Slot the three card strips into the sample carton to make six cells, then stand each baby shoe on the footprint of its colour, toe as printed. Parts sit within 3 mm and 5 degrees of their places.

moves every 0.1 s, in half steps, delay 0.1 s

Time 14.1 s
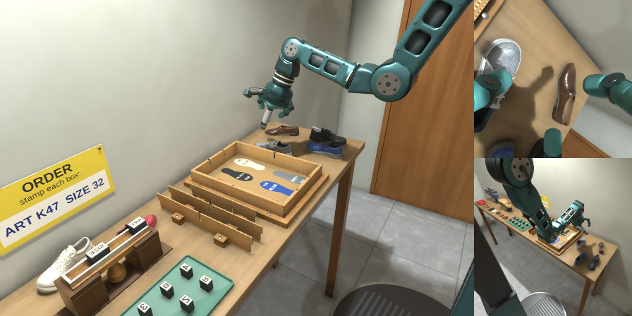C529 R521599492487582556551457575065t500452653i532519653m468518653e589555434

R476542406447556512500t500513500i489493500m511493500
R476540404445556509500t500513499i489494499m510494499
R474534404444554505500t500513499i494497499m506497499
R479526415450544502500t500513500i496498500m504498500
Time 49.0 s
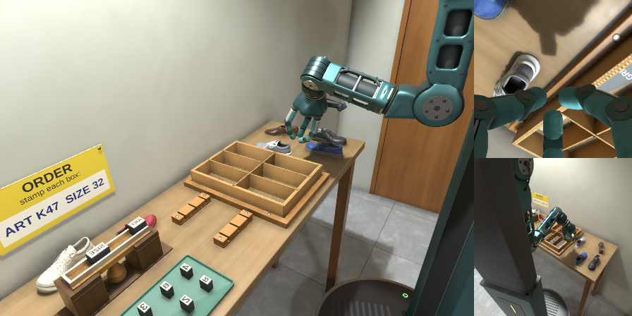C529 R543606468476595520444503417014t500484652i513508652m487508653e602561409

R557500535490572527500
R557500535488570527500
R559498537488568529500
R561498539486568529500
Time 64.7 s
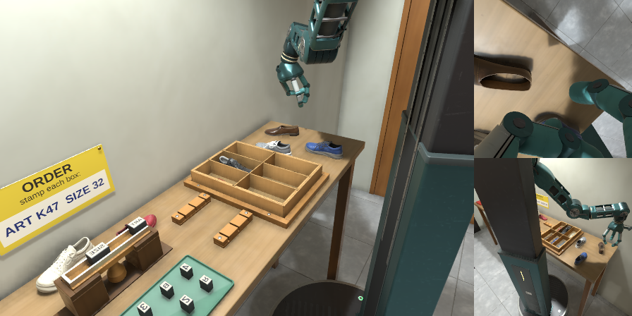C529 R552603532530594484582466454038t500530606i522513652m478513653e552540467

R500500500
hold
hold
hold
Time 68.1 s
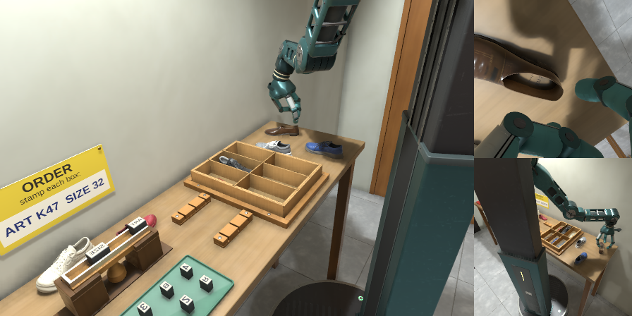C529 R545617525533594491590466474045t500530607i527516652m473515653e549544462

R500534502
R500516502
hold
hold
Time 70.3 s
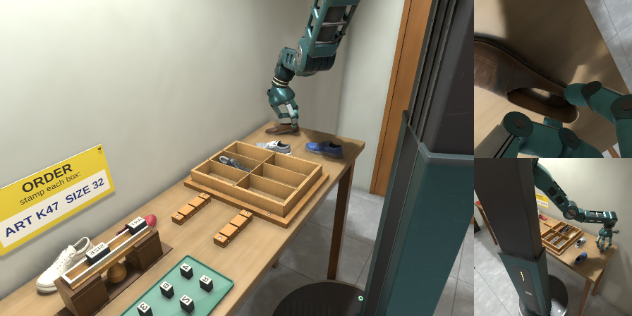C529 R544619525533594492591466476030t500530606i518510653m483510653e548545461

R500420500
R500440500
R500466500
hold
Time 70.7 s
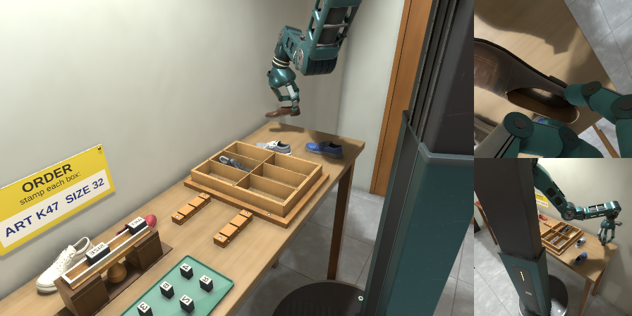C529 R545603525533594492591466476030t500530607i518510653m484510653e549546460

hold
hold
B497500503
B490500512
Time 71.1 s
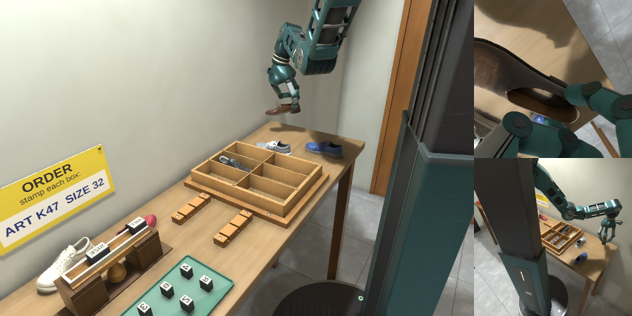C529 R545602525533594491591466476030t500530606i518510653m484510653e549546460

B479500525
B468499539
R506498498 B457498551
B449497561
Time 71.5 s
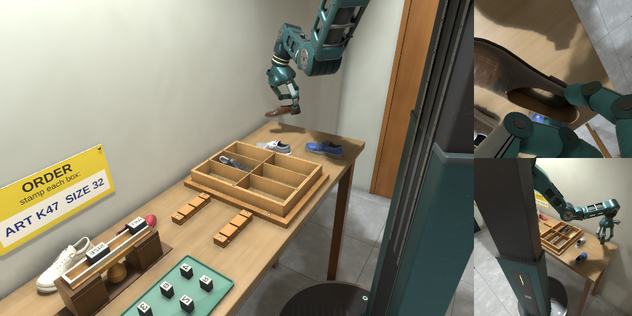C529 R544602521534594493592465482030t500530607i518510653m484509653e553546457

R504498498 B442496567
R500498500 B437496572
B434495575
B434495577
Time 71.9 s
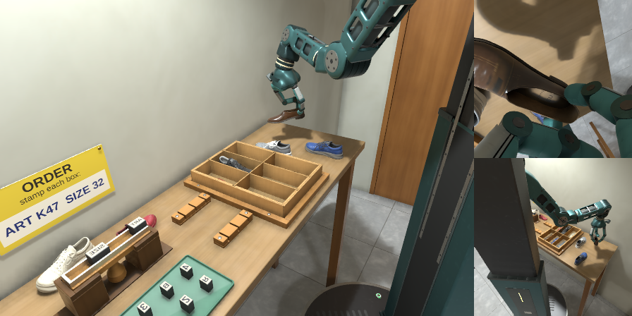C529 R547602507534594501594466503030t500530607i518510653m484509653e572546446

B435495575
B438496570
B442496565
B449497558
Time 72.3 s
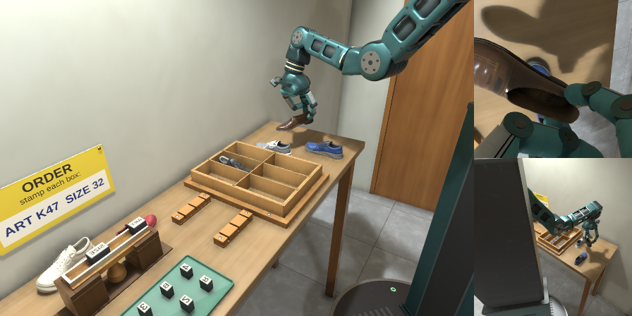C529 R552601497533594508591466522030t500530607i518510653m484509653e586546442

B458497548
B468498536
R496502500 B478499524
B489499510
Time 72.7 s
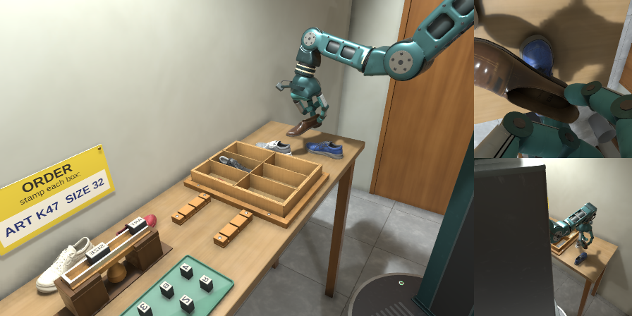C529 R557601489531594513587466536030t500530607i518510653m484509653e599546440

hold
R496500500
hold
hold
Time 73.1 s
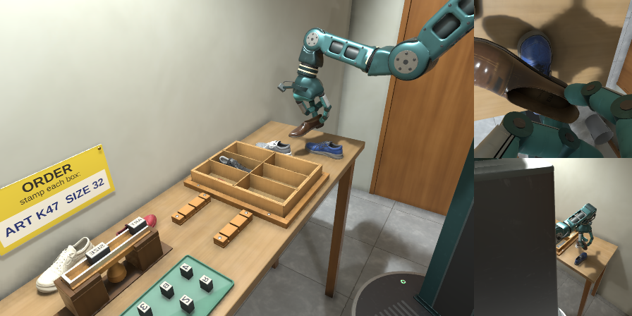C529 R558602489531594514586466537030t500530606i518510653m484509653e601546440

hold
hold
hold
hold
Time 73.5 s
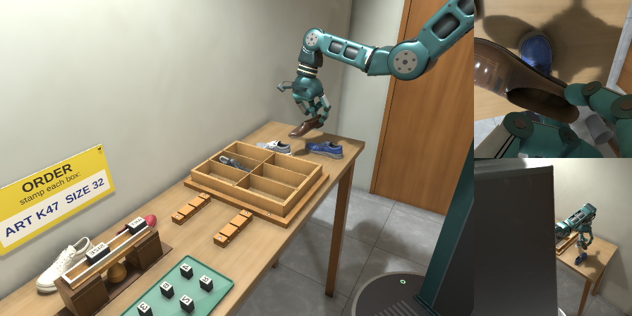C529 R558602489531594514586466537030t500530607i518510653m484509653e601545440

R480500476496484502500 B500500500
R460502451493466507500
R446502432491450509500
R441502423489438511500
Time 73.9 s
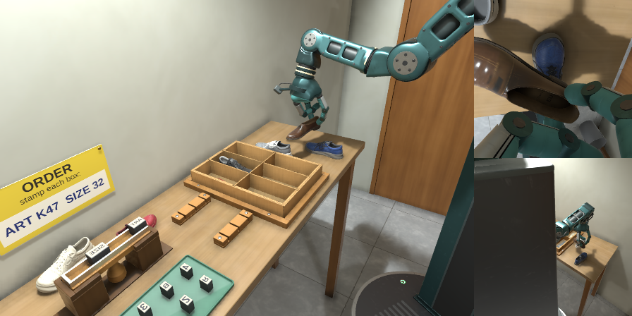C529 R554602484528595515582469548030t500530606i518510653m484509653e600546438

R441502423491430511500
R444502428493428511500
R448504434495428510500
R451502436499430510500
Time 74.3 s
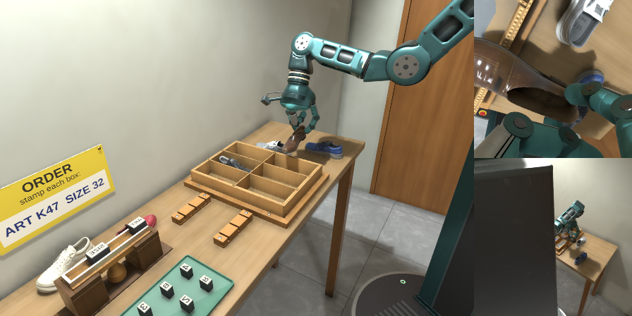C529 R541602468512597519550478584030t500530607i518510653m484509653e596546433

R451502438503430510500
R451502438505428510500
R451502438509428507500
R449502436511430507500
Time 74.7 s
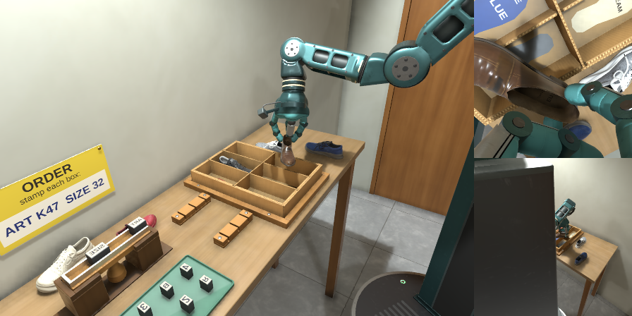C529 R530603455494597522502478598030t500530607i518510653m484509653e592545428

R446502434515430507500
R446502430519432507500
R442502425521432506500
R439502423523436506500
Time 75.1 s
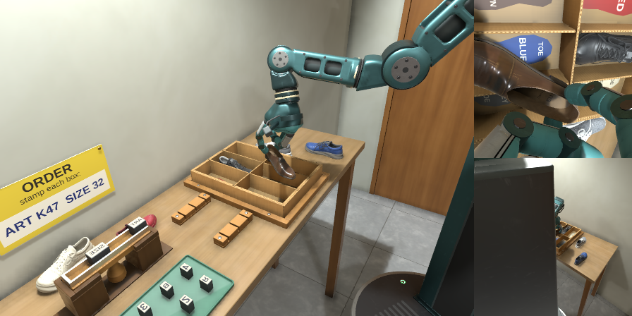C529 R516604438474593525450465579030t500530606i518510653m484509653e584543418

R446502434518450505500
R458502449514466503500
R478500472508482501500
hold
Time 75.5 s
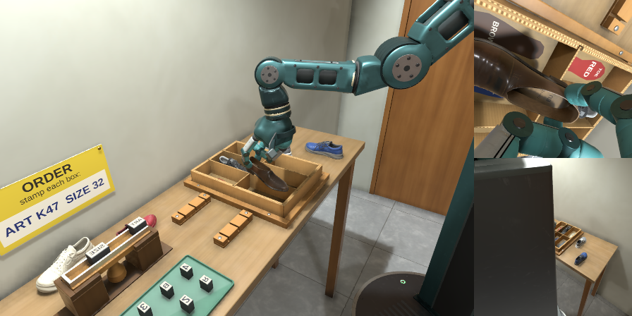C529 R506604426464589527429455555030t500530607i518510653m484509653e580540412

hold
hold
hold
hold
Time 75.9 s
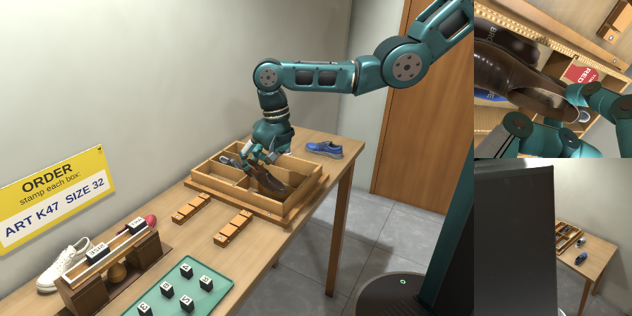C529 R505604425463589527428454552030t500530606i518510653m484509653e579540411

R502514498500498498500
R504528498
R504540498500498500500
R504548498
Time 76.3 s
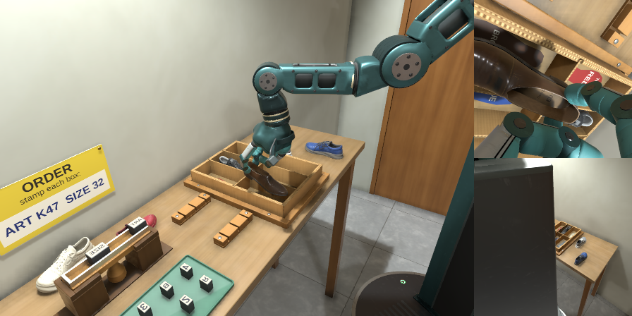C529 R506607425463589526427455552030t500530607i518510653m484509653e579539411

R504544498
R500534500
R498524502
R496514502
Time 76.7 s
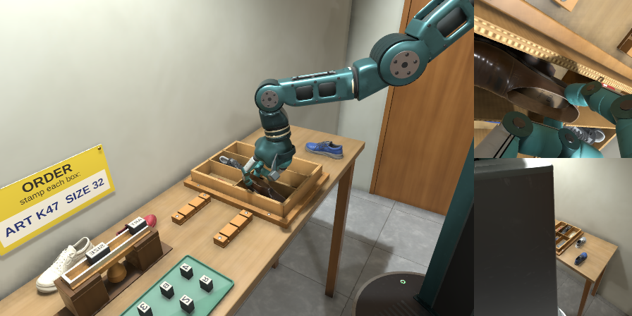C529 R506617425463589526427455551030t500530607i518510653m484509653e577538411

R498506502
hold
hold
hold
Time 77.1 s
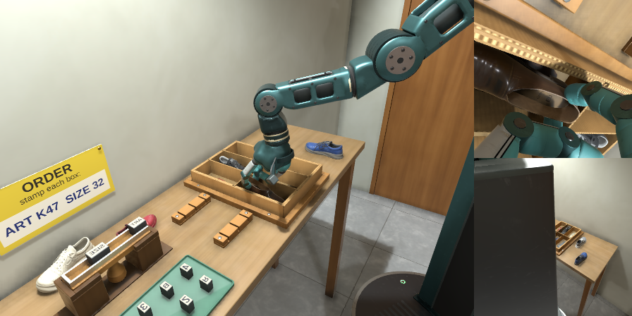C529 R505619425463589526427455551030t500530607i518510653m484509653e576536412

Ri506503500m494503500
Ri509505500m492505500
Ri508505499m493504499
Ri505503500
Ri499499500m501500500
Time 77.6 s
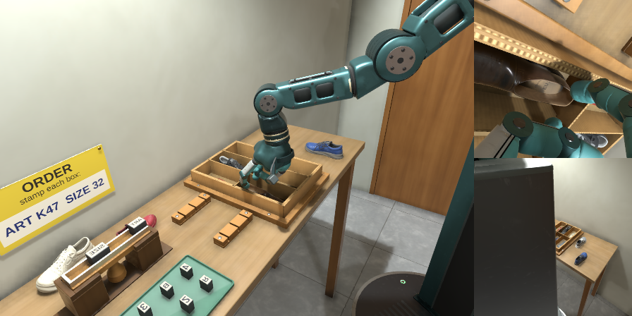C529 R505618425463589526427455551039t500530607i525514653m478513653e576536412

Ri497498500m502499501
Ri496498500m503498501
Rm502499500
hold
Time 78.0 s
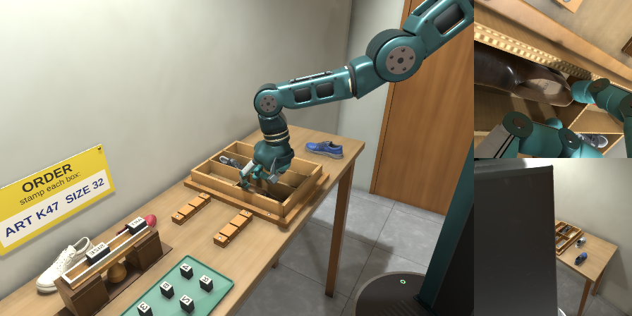C529 R506618425463589526427455551037t500530606i523513653m479512653e576536412

hold
R500466500502494496500
R502434502502484496500
R513432509504466504500
R530448518509448511500
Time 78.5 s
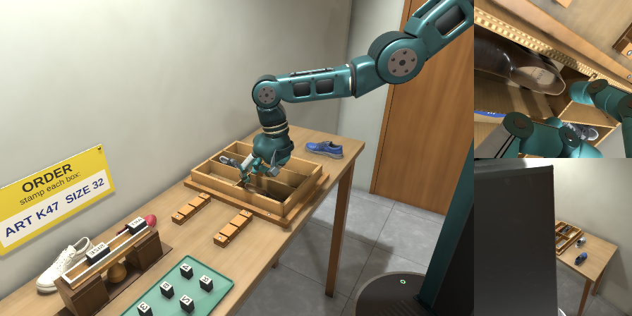C529 R505611425463590525424456547036t500530607i522513653m479512653e577538411

R544464524515436513500
R553480530519430510500
R557492533520428502500
R555496534520426494500
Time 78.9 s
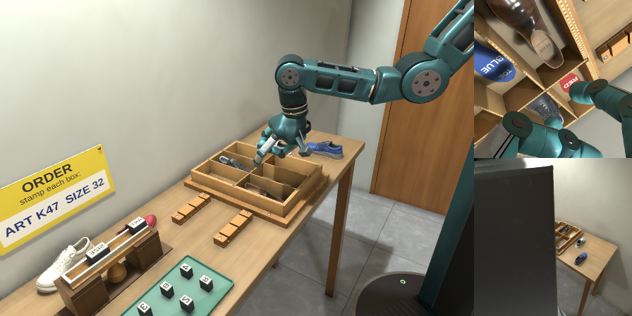C529 R513603430447584513416446506036t500530607i522513653m479512653e593550412

R551498534517426487500
R551498534514426481500
R549496532506428475500
R547496530497432468500
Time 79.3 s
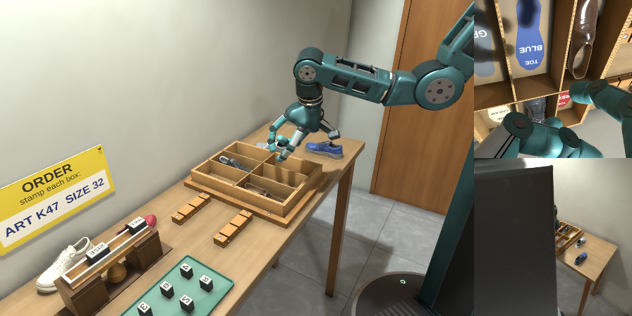C529 R525602436452588495423455454036t500530607i522513653m479512653e601554414

R545496530492440471500
R540498527490450479500
R528498518493468489500
hold
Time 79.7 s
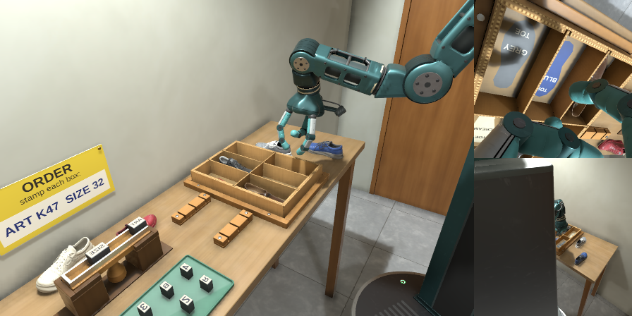C529 R535602442477594474443466426036t500530607i522513653m479512653e599552419

R504500500500498498500
hold
hold
B503500500
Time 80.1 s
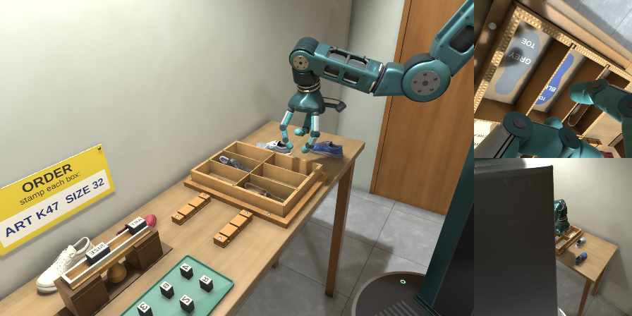C529 R537602443481594472446466423036t500530606i522513653m479512653e598551420

B510500500
B520500500
B530500501
B539500501
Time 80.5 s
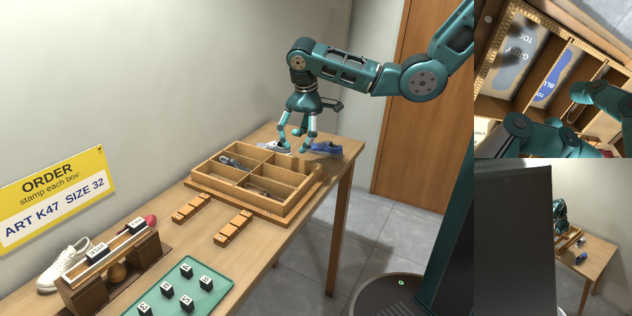C529 R534601442480594472446466423036t500530607i522513653m479512653e595551419

B547500502
B554500502
B559500501
B563500501
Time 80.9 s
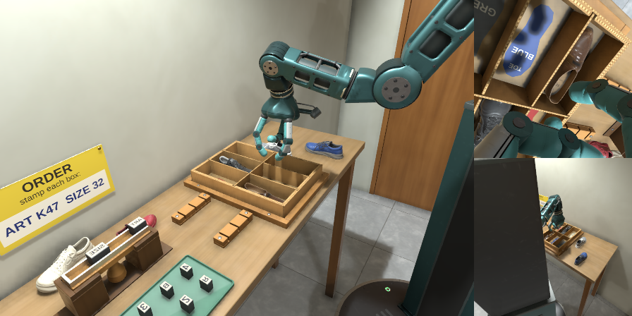C529 R515602434481594472446466423036t500530606i522513653m479512653e577551411

B567500501
B569500501
B570500500
B568500500
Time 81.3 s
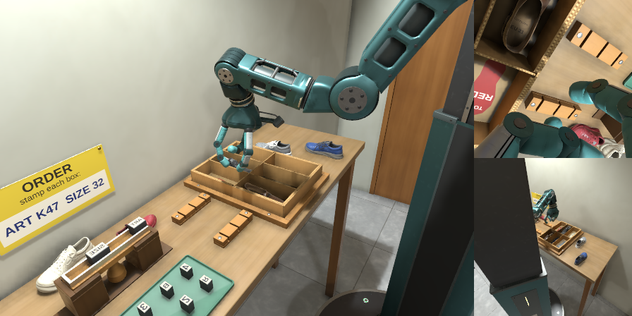C529 R489602422481594472446466423036t500530607i522513653m479512653e551551399

B567500500
B563500500
B558500501
B552500501
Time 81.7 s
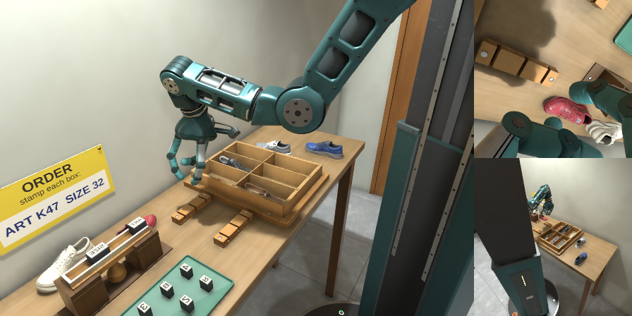C529 R462602410481594472446466423036t500530607i522513653m479512653e524551387

B546500500
B538500500
B528500500
B519500500
